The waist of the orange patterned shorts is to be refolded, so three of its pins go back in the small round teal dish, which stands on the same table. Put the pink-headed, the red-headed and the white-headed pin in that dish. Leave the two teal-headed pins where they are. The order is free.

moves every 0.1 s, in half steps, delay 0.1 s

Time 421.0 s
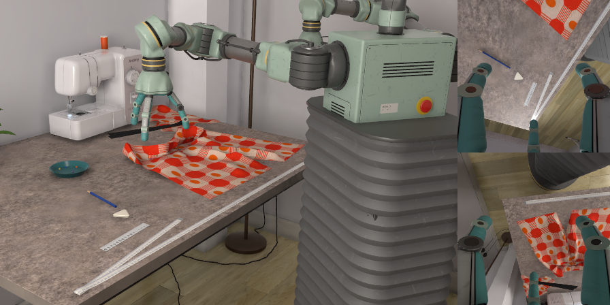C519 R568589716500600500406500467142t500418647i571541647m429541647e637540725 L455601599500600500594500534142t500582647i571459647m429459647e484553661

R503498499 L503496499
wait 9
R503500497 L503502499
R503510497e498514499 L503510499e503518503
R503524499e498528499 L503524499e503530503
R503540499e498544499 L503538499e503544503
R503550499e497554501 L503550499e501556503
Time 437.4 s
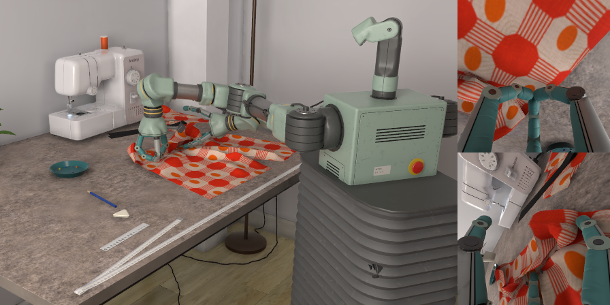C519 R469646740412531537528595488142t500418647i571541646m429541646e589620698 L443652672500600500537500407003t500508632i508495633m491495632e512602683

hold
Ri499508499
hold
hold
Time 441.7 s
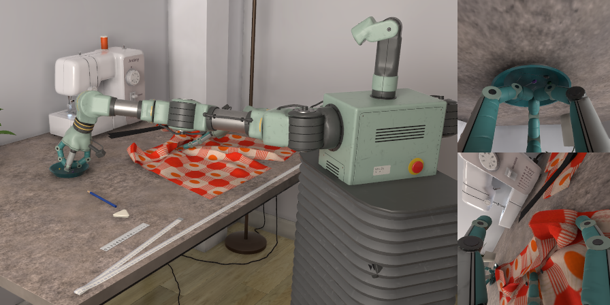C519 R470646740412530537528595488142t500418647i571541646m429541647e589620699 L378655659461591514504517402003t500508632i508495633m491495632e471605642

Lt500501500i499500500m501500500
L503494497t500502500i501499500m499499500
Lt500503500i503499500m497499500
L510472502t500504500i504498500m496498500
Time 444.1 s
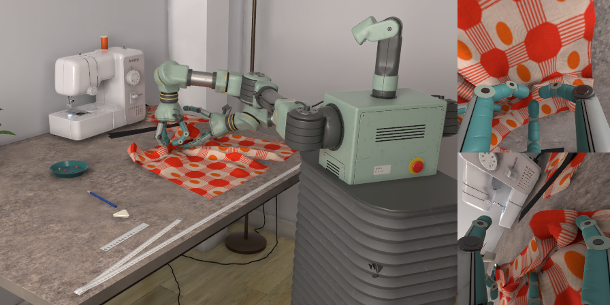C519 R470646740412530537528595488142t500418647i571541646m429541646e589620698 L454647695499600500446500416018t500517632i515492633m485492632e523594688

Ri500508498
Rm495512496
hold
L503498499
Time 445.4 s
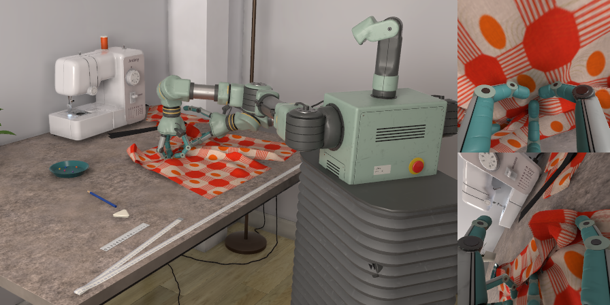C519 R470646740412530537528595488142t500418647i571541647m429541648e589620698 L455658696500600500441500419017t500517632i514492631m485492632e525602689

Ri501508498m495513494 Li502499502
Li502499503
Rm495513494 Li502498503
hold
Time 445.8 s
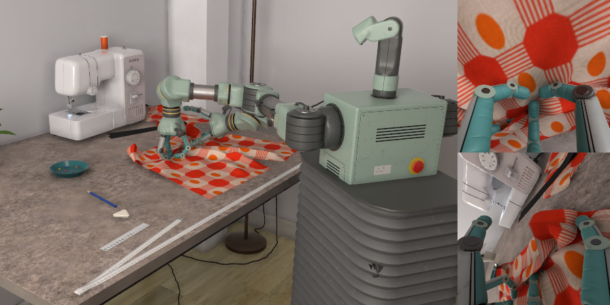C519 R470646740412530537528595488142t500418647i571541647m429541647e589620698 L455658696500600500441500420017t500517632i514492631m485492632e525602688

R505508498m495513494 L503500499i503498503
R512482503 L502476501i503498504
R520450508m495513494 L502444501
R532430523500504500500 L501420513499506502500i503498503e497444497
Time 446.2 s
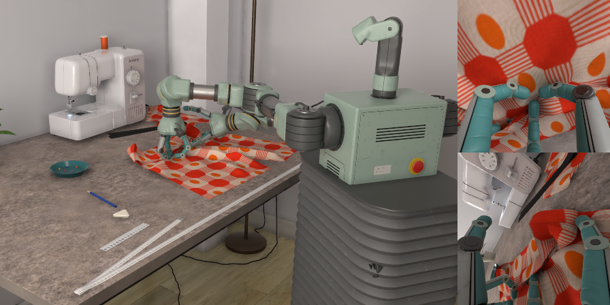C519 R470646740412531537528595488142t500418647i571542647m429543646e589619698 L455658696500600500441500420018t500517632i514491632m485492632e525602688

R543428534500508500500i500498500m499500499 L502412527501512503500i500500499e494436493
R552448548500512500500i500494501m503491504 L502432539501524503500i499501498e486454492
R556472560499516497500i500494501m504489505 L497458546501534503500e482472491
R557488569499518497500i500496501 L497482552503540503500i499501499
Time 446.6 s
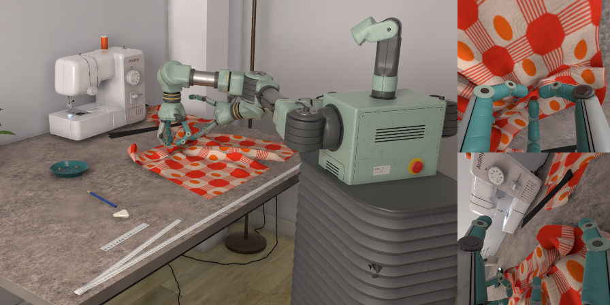C519 R475636745414531540528595487142t500418647i571545646m425549643e595614706 L455646700499600500436500423019t500517632i516490634m485492632e525592688

R558494572498518499500m502496502 L496494561503544503500
R558494572500520500500 L498496566503546503500
R558498572500520500500 L499496568503546503500
R546514563501518498500 L498498566504546506500
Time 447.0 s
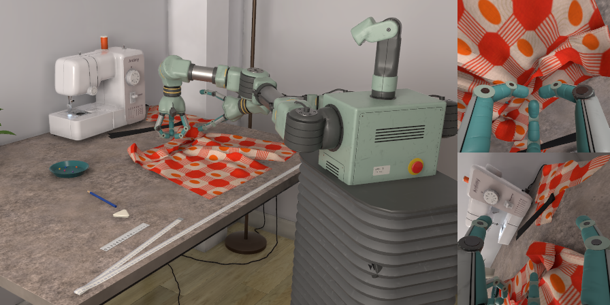C519 R485635758419532549528595483142t500418647i571541647m429542646e601613711 L454644710498600501419499441018t500517632i515491633m485492632e522590687

R531536557501514498500 L497500563504546506500
R513552539 L499502558503546503500
R499558523500504500500 L502506550503544503500
R494550510 L511528549503534503500
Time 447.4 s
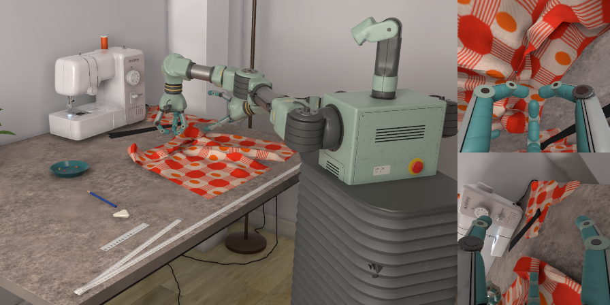C519 R490640769424533556527594481142t500418647i571541647m429541646e601616711 L453644721496600504406498465018t500517632i515491633m485492632e517591685

R494538504 L521554556503520503500
R497520501 L525554546
L518536526
R505506498
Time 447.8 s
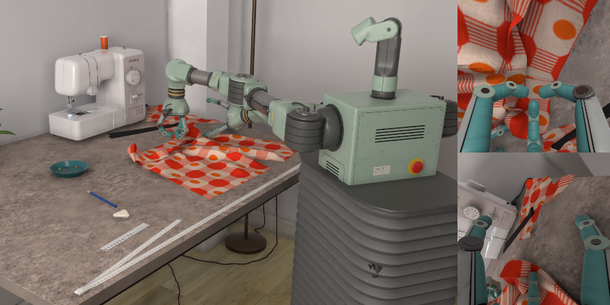C519 R488647771424533556526595481142t500418647i572540647m428539647e596619706 L455651730496600505402497480018t500517632i515491633m485492632e514596684

hold
Ri499503500m501503500
Ri499504499m501504500
Rm502505500
Ri499505499
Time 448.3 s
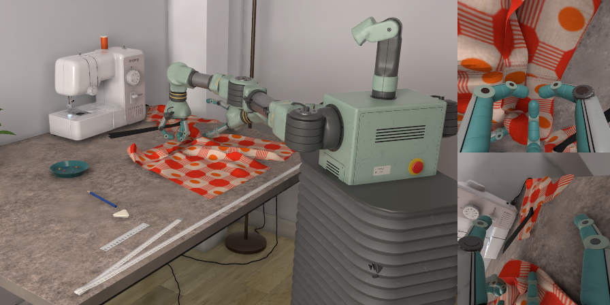C519 R488647771424533556527594481142t500418647i571538647m428538647e596619705 L456653732495600505402497480018t500517632i515491633m485492632e513597684

Rm502506499 L501496496
Ri499506499m502507499
L501496496
Ri498507499m502507499
Ri498507500m503507499
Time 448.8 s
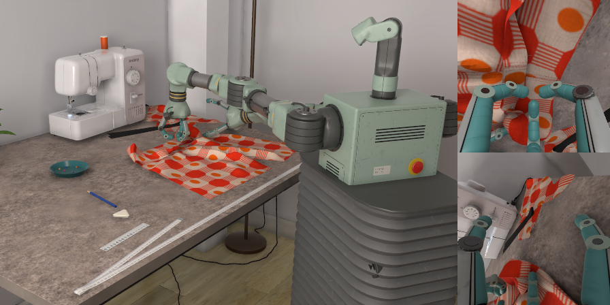C519 R488647771424533556526595481142t500418647i572539646m428539647e596619705 L455653731495600505402497480018t500517632i515491633m485492632e513597684

Rm503508499
hold
Ri498507499 L505498498503506497500
Rm502508499 L507504498513516488500
R506506496 L511506500523528481500
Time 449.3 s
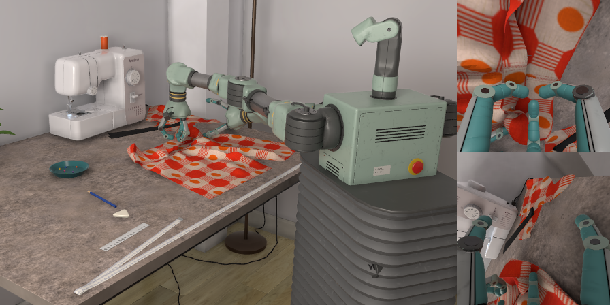C519 R488647771424532556526595481142t500418647i572540647m429540646e596619705 L455653731497600506402498481018t500517632i515491633m485492632e513597684

Ri497507499 L513510501529534475500
Rm503508500 L514510503532538474500
L514510503532538474500
Ri498507499m503508499 L517506505530534477500
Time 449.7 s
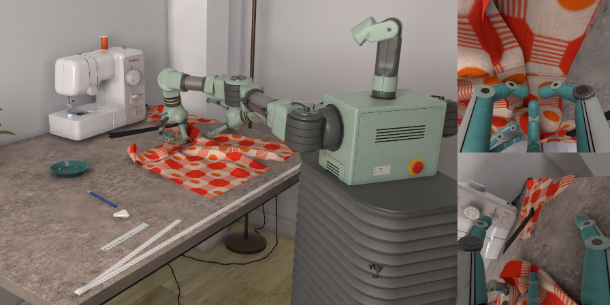C519 R488646771424532556526595481142t500418647i571541647m429540647e596619705 L458655733513597522401513501018t500517632i515491633m485492632e511596682

Rm502509499 L527504508522526483500
L538500513513516488500
L547494518
L551490522
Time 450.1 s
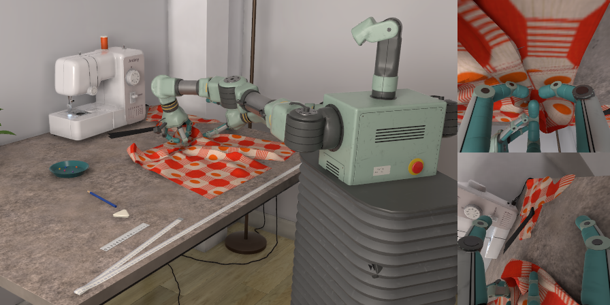C519 R488646771424532556526595481142t500418647i571541646m430541647e596619705 L462656735526592530404522518018t500517632i515491633m485492632e507596680

Rm502509498 L553490525
L545494522
L529496514
Ri498507500m501509498
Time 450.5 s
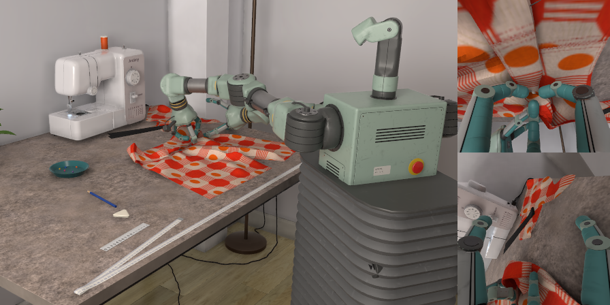C519 R488646771424532556526595481142t500418647i571541646m430541647e596619705 L470655739527591530404522518018t500517632i515491633m485492632e514595684

hold
hold
hold
Rm501508498
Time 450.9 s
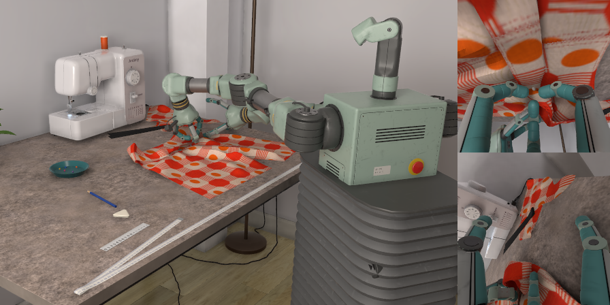C519 R488646770424532556526595481142t500418647i571541647m430541647e596619705 L471655739527591530404522518018t500517632i515491633m485492632e515595684

Rm501508497
Ri498506498 L502498501
hold
Rm500508498
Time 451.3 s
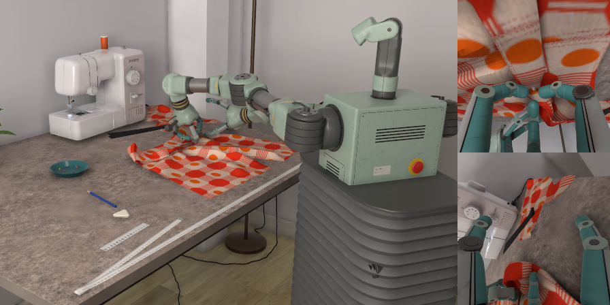C519 R488646771424532556526595481142t500418647i571541647m429541646e595619705 L471655739527591530404522518018t500517632i515491633m485492632e515595684

L503498499
Rm500508499
Ri499506499
hold
L505502498494508509500
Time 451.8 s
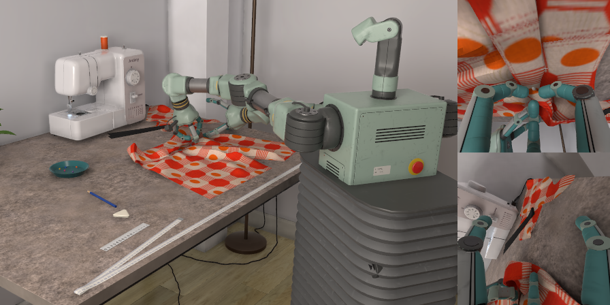C519 R488646771424532556526595481142t500418647i571541646m429541646e596619705 L471655740527591530404522518018t500517632i515491633m485492632e515595684

Rm500508499 L505506498489516517500
Ri499506500 L506510500482524525500
L506512500478526528500
L504510500483522521500
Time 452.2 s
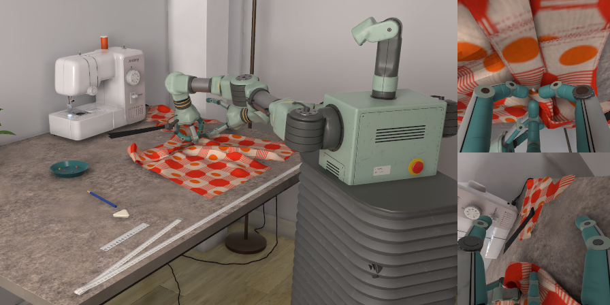C519 R488646771424532556526595481142t500418647i571541646m430541647e596619705 L471656739522595524404516524018t500517632i515491633m485492632e516596685

L503506497
hold
Ri500506498m499508497
hold
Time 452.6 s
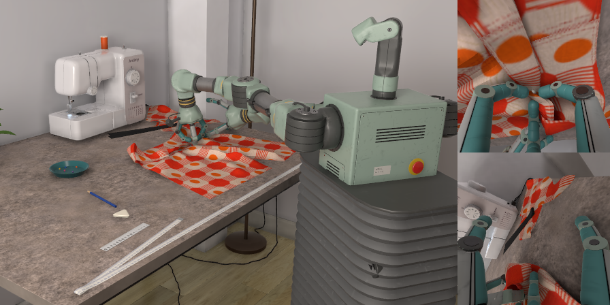C519 R488646771424532556526595481142t500418647i570541647m430541647e596619705 L471658739515598515406509532018t500517632i515491632m485492632e517597685

hold
hold
hold
hold
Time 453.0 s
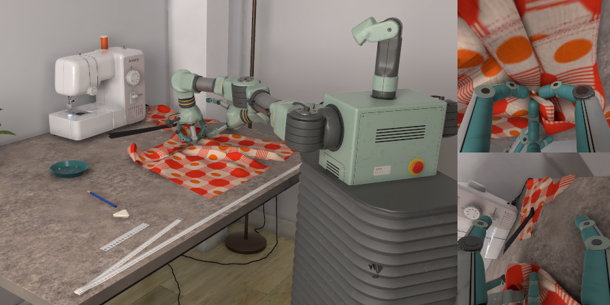C519 R488646771424532556526595481142t500418647i571541647m429541647e596619705 L471658739515598515406510532018t500517632i515491632m485492632e517597685

Ri500506499
hold
hold
Rm498508498 Li501500501
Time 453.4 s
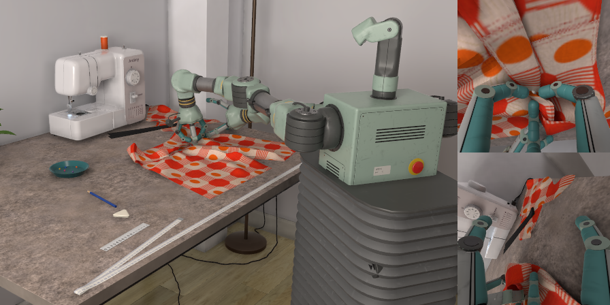C519 R488646771424532556526595481142t500418647i571541647m430541647e596619705 L471658739515598515406510532018t500517632i515491632m485492632e517597685

Ri501506498
hold
hold
Rm498509497
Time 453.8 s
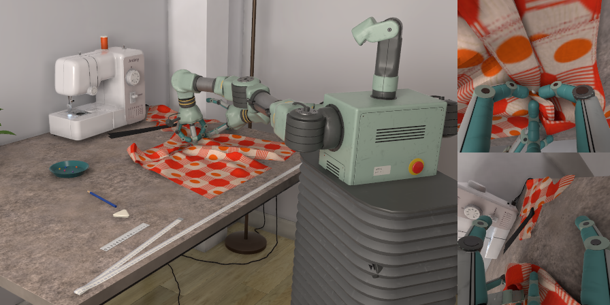C519 R488646771424532556526595481142t500418647i570541647m429541647e596619705 L471658739515598515406509532018t500517632i515491633m485492632e517597685

hold
hold
Rm498509496
hold
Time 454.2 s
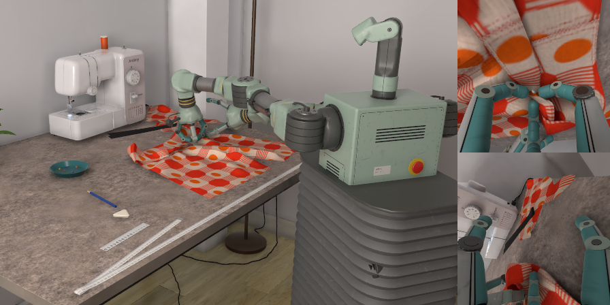C519 R488646771424532556526595481142t500418647i571541647m430541647e596619705 L471658739515598515406510532018t500517632i515491633m485492632e517597685

hold
Rm497508497
Lt500495500i496503500m504502500
L501500496
Ri502506498 Li496503500m504502500
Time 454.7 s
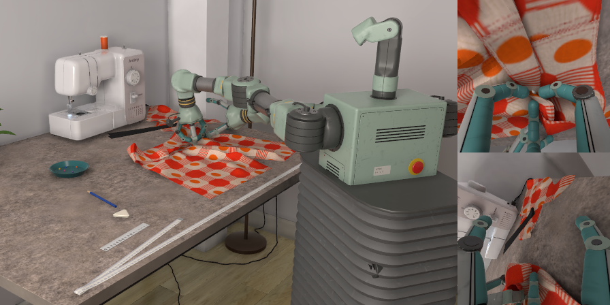C519 R488646771424532556526595481142t500418647i571541647m429541646e595619705 L471658739515598515406510532017t500516632i514492633m486492632e517597685

L500502496t500496500i496503500m504503500
L500502496t500496500i496503500m504503500
Lt500501500i500501500m504503500
Lt500502500i501500500m504502500
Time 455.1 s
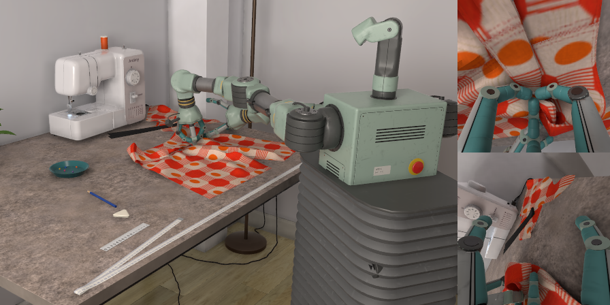C519 R488646771424532556526595481142t500418647i571541647m429541646e595619705 L471658739515598515406509532006t500511632i509494633m491495633e516598685

Ri502505498 Lm505502500
L501500496m505502500
Lt500499500i499501500m501501499
Lt500497499i496503498m503502496
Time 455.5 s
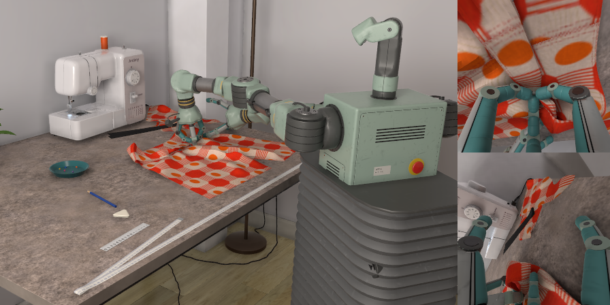C519 R488646771424532556526595481142t500418647i571541647m429541646e595619705 L470658739515598515406510532004t500512632i510494632m495497634e516598685

Lt500496498i495503497m504503495
hold
Rm497509498
Ri503506498
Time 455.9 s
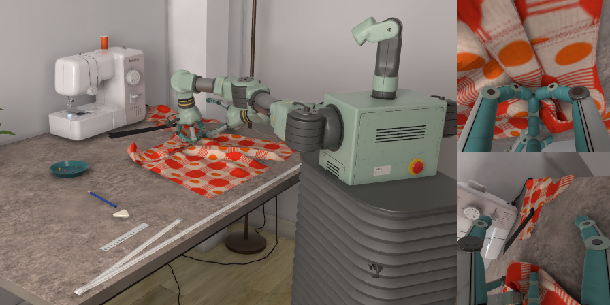C519 R488646771424532556526595481142t500418647i571541647m429541646e595619705 L470658739515598515406509532003t500512632i509494632m495497632e516598685

L501494487
L499488474
R505508498m496509496 L497478458497502503500
L495472447496506505500t500498499i497502498m503502498
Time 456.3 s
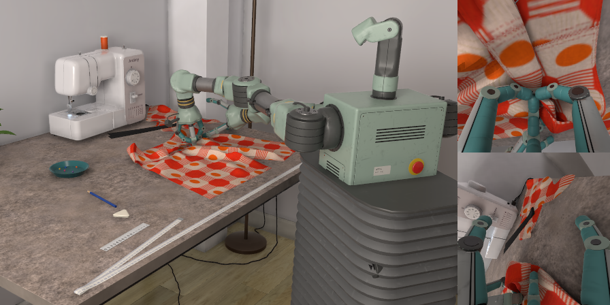C519 R488646771424532556526595481142t500418647i571541647m429541648e596619705 L470658737515598515406509532003t500512632i509494632m495497632e518597686

L490468438493510508500
Rm496509496 L487466435492514510500
L485468434491516512500
Rm497508496 L486468437491516512500e516466502
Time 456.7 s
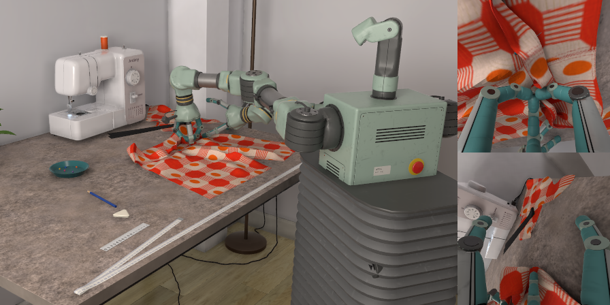C519 R488646771424532556526595481142t500418647i571541647m429541647e595619705 L468653728512599511407507536003t500512632i509494632m495497632e524592687

Rm497508495 L488478453e509476499
L495486474
L500494489497502501500
Rm497508497
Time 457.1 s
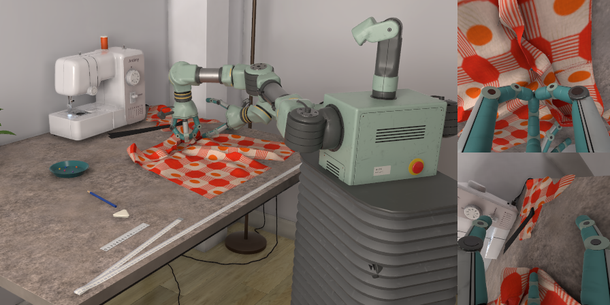C519 R488646771424532556526595481142t500418647i572541647m429541646e595619705 L466650719508599507410504543002t500512632i509495632m495497632e527587688

hold
Ri501506498
Rm498508498 L502498501
hold
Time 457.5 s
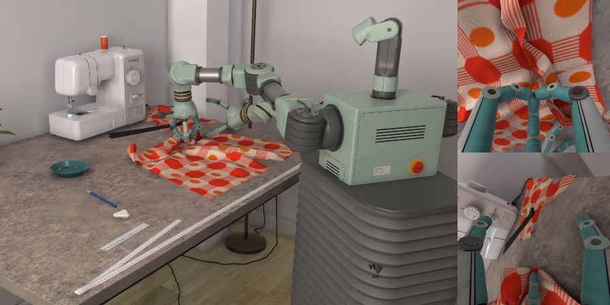C519 R488646771424532556526595481142t500418647i572541647m428541645e595619705 L466649719508599507410504543002t500512632i509495632m495497632e527587688

hold
Ri501506498m498508498
hold
hold
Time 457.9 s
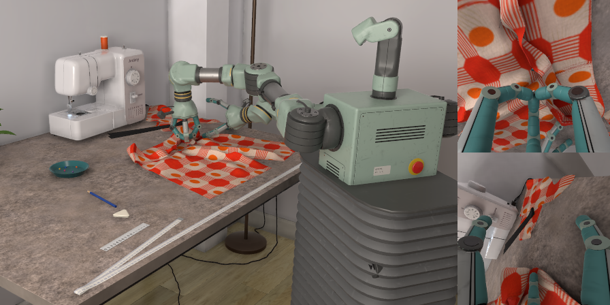C519 R488646771424532556526595481142t500418647i571541646m428541646e595619705 L466649719508599507410504543002t500512632i509495632m495497632e527587688

Rm499508498
hold
hold
hold
R506508496i500506499
Rm499508498
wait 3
Rm500508498
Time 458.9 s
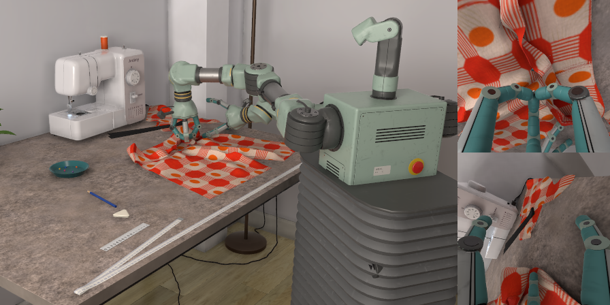C519 R488646771424532556526595481142t500418647i571541647m429541647e596619705 L466649719508599507410504543002t500512632i509495632m495497632e527587688

hold
hold
hold
Ri499507498
Rm500508497
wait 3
Ri499506499
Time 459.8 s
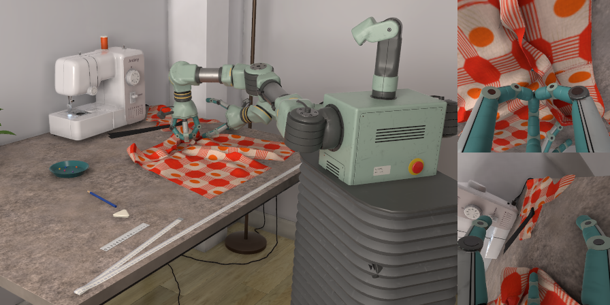C519 R488646771424532556526595481142t500418647i572541646m428541646e595619705 L466649719508599507410504543002t500512632i509495632m495497632e527587688

Ri499506500
Rm501508499
Ri498506500
hold
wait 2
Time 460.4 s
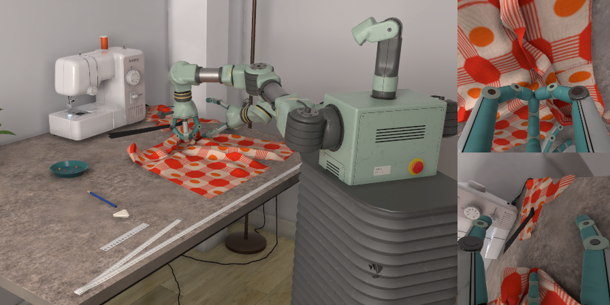C519 R488646771424532556526595481142t500418647i571541647m429541646e595619705 L466649719508599507410504543002t500512632i509495632m495497632e527587688

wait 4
Rm501508499
Ri498506499
hold
hold
hold
Ri498507498m502508498
hold
hold
hold
Ri497506500
hold
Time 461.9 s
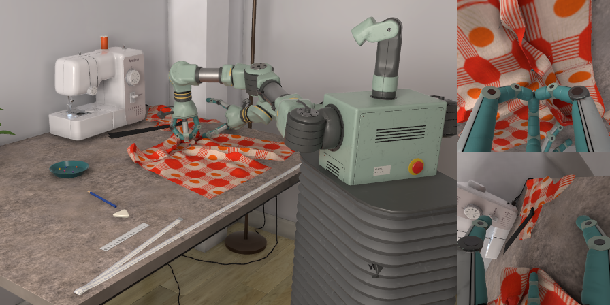C519 R488646771424532556526595481142t500418647i571541646m429541646e595619705 L466649719508599507410504543002t500512632i509495632m495497632e527587688

hold
Rm502507499
hold
hold
Ri497506500
Rm503508500
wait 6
Ri498506500
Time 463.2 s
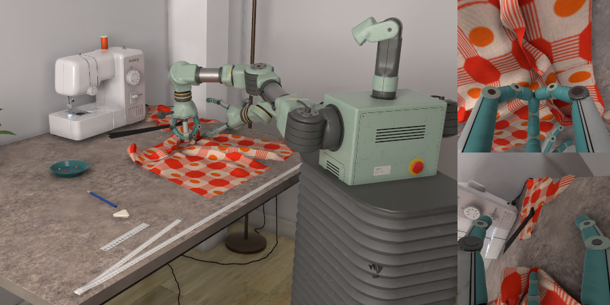C519 R488646771424532556526595481142t500418647i571541647m429541647e596619705 L466649719508599507410504543002t500512632i509495632m495497632e527587688

Rm503508498
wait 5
Ri497506499
hold
L496492494
L468472477
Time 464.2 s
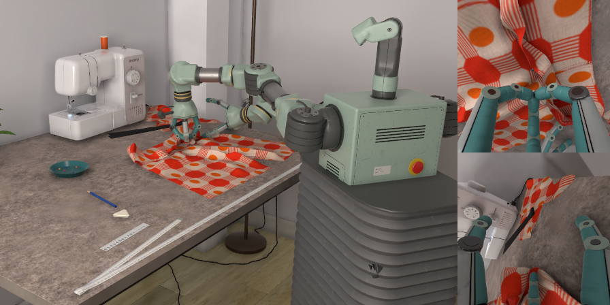C519 R488646771424533556526595481142t500418647i571541647m429541646e595619705 L466649719508599507410504543002t500512632i509495632m495497632e527587688

Rm503507500 L438452456
L412446440501500503500
L400454431502500507500
L395470429503500514500
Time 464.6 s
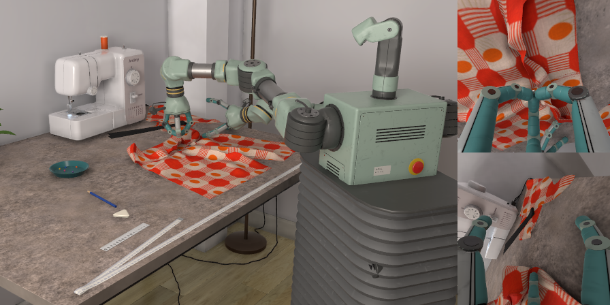C519 R488646771424532556526595481142t500418647i571541647m429541647e595619705 L458644713507599507410504543002t500511632i509495632m496497632e519584684

L394484426503498520500
L394494426502498522500
L394496424502498522500
L394498426503498520500
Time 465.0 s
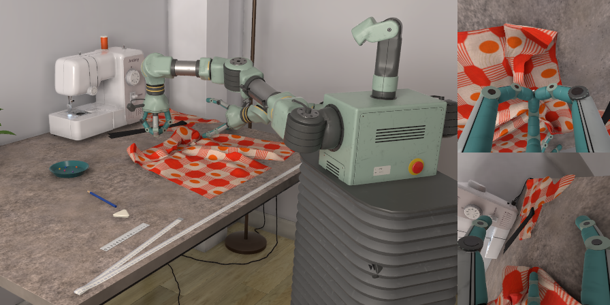C519 R488646771424532556526595481142t500418647i571541647m429541647e596619705 L439640702498600508410495542002t500511632i509495632m496497632e509582679

L394500424505498521500
L394500426505498521500
L394500426505498521500
L392498425502498522500
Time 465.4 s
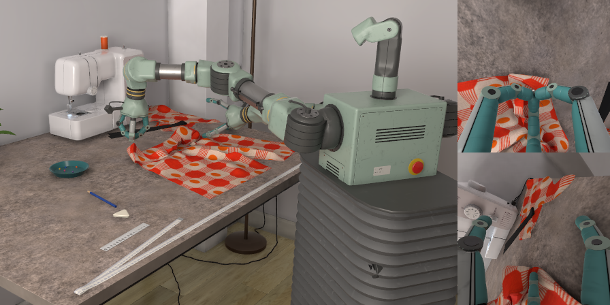C519 R488646771424533556526595481142t500418647i571541647m429541647e596619705 L421641689486599510410483541002t500511632i509495632m496498632e499583673

Ri498506500 L392498425502498522500
Rm502507499 L394500426503498520500
L394500426505498521500t500498499
Ri498506499 L394502424504498523500i497502498
